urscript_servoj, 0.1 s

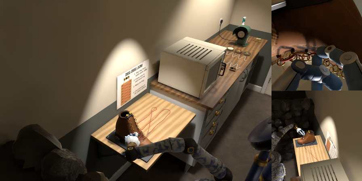R joints -21 42 21 61 -81 97 78, 653 93 926, 43 -83 -35, 54 -7 84, 13, tips 0 27 101, 9 3 146, -5 4 146. Torso joints 257. Base. Camera 121 1125 2038, 38 -75 -54, -87 -48 5
servoj([-0.3687, 0.7362, 0.3606, 1.0695, -1.4151, 1.6969, 1.3646])
rq_move(232)
set_thumb([0.000, 0.027, 0.101])
set_index([0.009, 0.003, 0.146])
set_middle([-0.005, 0.004, 0.146])
set_torso([0.257])
set_base([0.000, 0.000, 0.0000])

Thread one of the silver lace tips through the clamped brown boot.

servoj([-0.3759, 0.7456, 0.3596, 1.0551, -1.4160, 1.7003, 1.3605])
rq_move(234)
set_thumb([0.000, 0.027, 0.099])
set_index([0.005, 0.003, 0.145])
set_middle([0.008, 0.003, 0.139])
set_base([0.000, 0.000, 0.0002])
